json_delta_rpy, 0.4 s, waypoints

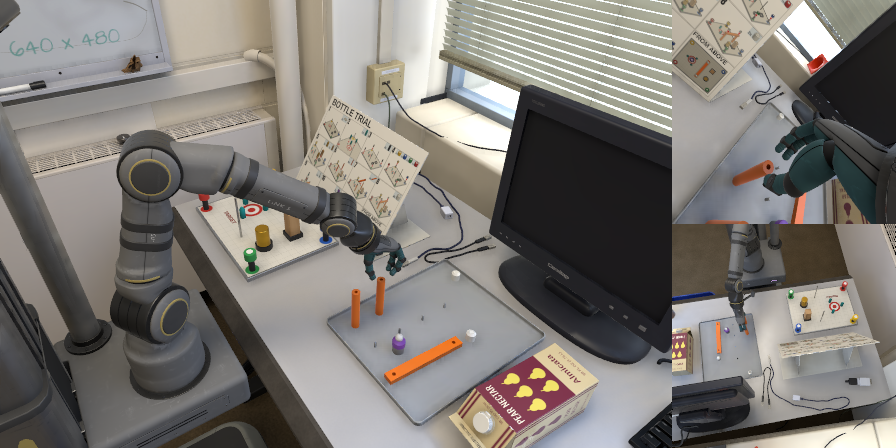R 493 -85 861, 0 0 -100, 99 -10 0, 30, tips 12 18 105, 20 61 105, 5 61 105. Base. Camera 18 -670 1541, 43 68 -60, 84 -54 -1

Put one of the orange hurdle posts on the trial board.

{"arm": {"position": {"x": 0.2, "y": 0.8, "z": -38.8}, "rotation": {"roll": 0.0, "pitch": 0.0, "yaw": 0.1}, "grip": 0.38, "thumb": {"thumb_x": 0.1, "thumb_y": -0.3, "thumb_z": 0.1}, "index": {"index_x": 0.2, "index_y": 0.4, "index_z": 0.0}, "middle": {"middle_x": 0.0, "middle_y": -0.1, "middle_z": 0.0}}, "base": {"forward": -0.1, "left": 0.1, "turn_left": 0.0}}
